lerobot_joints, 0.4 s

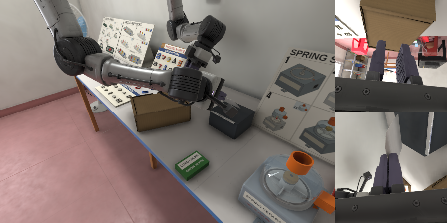R joints 19 -1 -31 71 66 -65 13, 469 91 170, -2 86 -50, 1 -50 -86, 0. L joints -9 14 -15 116 43 -102 96, 285 133 174, -19 -47 -86, 93 -37 0, 20. Torso joints 588. Base. Camera 749 -318 446, -66 48 -58, 62 79 -5
{"right_j1.pos": 18.9, "right_j2.pos": -0.6, "right_j3.pos": -31.1, "right_j4.pos": 71.1, "right_j5.pos": 66.4, "right_j6.pos": -64.6, "right_j7.pos": 13.4, "right_grip.pos": 0, "left_j1.pos": -9.5, "left_j2.pos": 14.5, "left_j3.pos": -15.2, "left_j4.pos": 116.1, "left_j5.pos": 42.5, "left_j6.pos": -101.7, "left_j7.pos": 95.6, "left_grip.pos": 21, "t1.pos": 588.2, "forward.pos": 0.0, "left.pos": 0.0, "turn_left.pos": 0.0}

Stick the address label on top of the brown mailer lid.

{"right_j1.pos": 4.8, "right_j2.pos": 5.9, "right_j3.pos": -30.9, "right_j4.pos": 93.1, "right_j5.pos": 58.5, "right_j6.pos": -61.4, "right_j7.pos": 25.6, "right_grip.pos": 0, "left_j1.pos": -9.5, "left_j2.pos": 14.5, "left_j3.pos": -15.2, "left_j4.pos": 116.1, "left_j5.pos": 42.5, "left_j6.pos": -101.7, "left_j7.pos": 95.6, "left_grip.pos": 21, "t1.pos": 588.2, "forward.pos": -0.2, "left.pos": 0.0, "turn_left.pos": 0.0}
